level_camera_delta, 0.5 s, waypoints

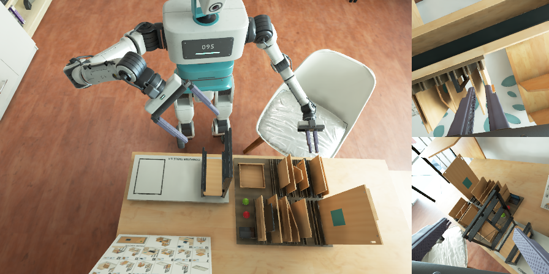R -11 606 340, 69 66 -30, -72 55 -43, 128. L 582 1042 439, -7 5 -100, 98 -20 -7, 19. Base. Camera 1108, 1 90 44, 100 -2 0

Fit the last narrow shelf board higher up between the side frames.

R501500500 L514499499495495523500 B500500500
